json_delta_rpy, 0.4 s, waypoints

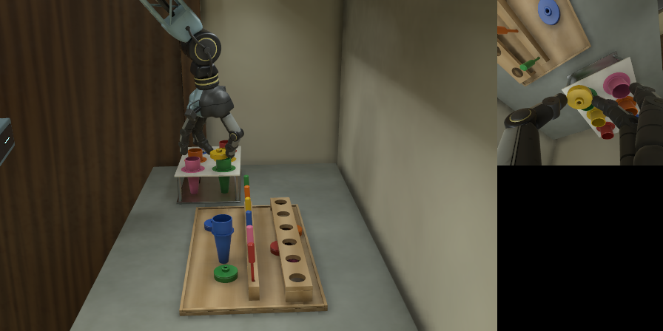R 709 66 158, 14 13 -98, -72 70 -1, 43, tips 0 -35 175, 30 95 176, 0 31 177, -30 95 176. Camera 508 -1234 570, 20 92 -33, 98 -22 -2

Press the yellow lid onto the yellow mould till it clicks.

{"arm": {"position": {"x": 25.6, "y": 91.6, "z": 0.0}, "rotation": {"roll": 0.3, "pitch": -0.3, "yaw": -11.2}, "grip": 0.18, "thumb": {"thumb_x": 0.0, "thumb_y": 5.0, "thumb_z": -1.0}, "index": {"index_x": 0.0, "index_y": 0.2, "index_z": -0.3}, "middle": {"middle_x": 0.0, "middle_y": -7.3, "middle_z": -1.5}, "ring": {"ring_x": 0.0, "ring_y": -0.2, "ring_z": 0.1}}}
